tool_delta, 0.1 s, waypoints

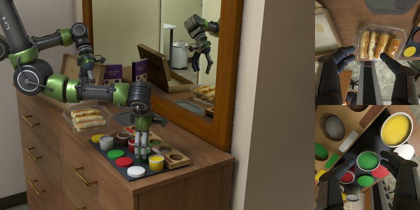R -38 639 1310, 0 100 0, -15 0 -99, 59, tips 0 -39 145, 12 37 146, -12 37 146. L -288 536 1694, 2 100 -3, 47 -4 -88, 58, tips 0 38 146, 12 -37 146, -12 -37 147. Base. Camera 1588, 1 34 94, 100 -2 0

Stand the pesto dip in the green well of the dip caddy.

R500500500500500500491t500505500i500495500m500495500 L500499501500500500501t500501500m500499500 B500500500
